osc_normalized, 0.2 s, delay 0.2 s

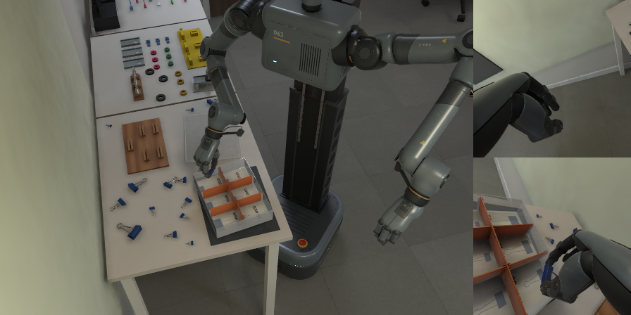R 415 -179 96, 0 0 -100, 100 -5 0, 15, tips 16 24 123, 25 66 125, 6 45 63, -13 42 57. L 463 470 261, -1 -1 -100, -96 28 1, 15, tips 17 -31 123, 25 -63 125, 6 -63 125, -13 -41 67. Base. Camera 1275 521 1383, -56 -37 -74, -53 85 -3

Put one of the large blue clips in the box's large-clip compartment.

[0.013, 0.005, -0.111, 0.000, 0.000, 0.000, 1.00, 0.000, 0.000, 0.000, 0.000, 0.000, 0.000, 0.000, 0.000, 0.000, 0.000, 0.000, 0.000, 0.000, 0.000, 0.000, 0.000, 0.000, 0.000, 0.68, 0.000, 0.000, 0.000, 0.000, 0.000, 0.000, 0.000, 0.000, 0.000, 0.000, 0.000, 0.000, 0.000, 0.000, 0.000]
